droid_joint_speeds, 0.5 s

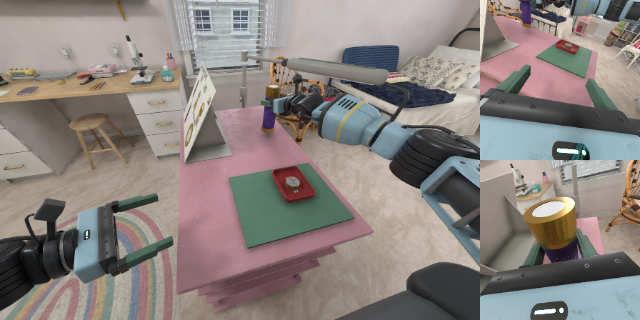R joints 118 39 -83 57 -117 12 -159, 863 -320 163, 94 23 -24, 24 -97 0, 55. L joints -51 112 66 133 10 4 64, 449 101 116, 32 -92 -25, -95 -32 -1, 108. Torso joints 249. Base. Head -15 42. Camera 242 -22 435, 72 -19 -67, -26 -97 0

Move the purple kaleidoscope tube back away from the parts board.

[-0.10, -0.02, 0.12, 0.00, -0.27, 0.03, 0.17, 0.59, 0.00, 0.00, 0.00, 0.00, 0.00, 0.00, 0.00, 0.01, 0.000, 0.000, 0.000, 0.000, 0.00, 0.00]
